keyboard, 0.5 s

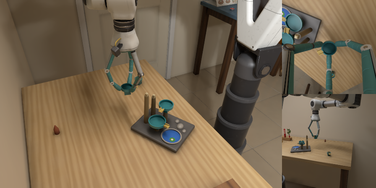R -49 456 642, 0 100 0, -72 0 70, 37, tips 0 -25 199, 22 12 199, -21 13 199. Base. Camera 588, 0 61 80, 100 0 0

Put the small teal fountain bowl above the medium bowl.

> d67 r11 s12 e32 x15
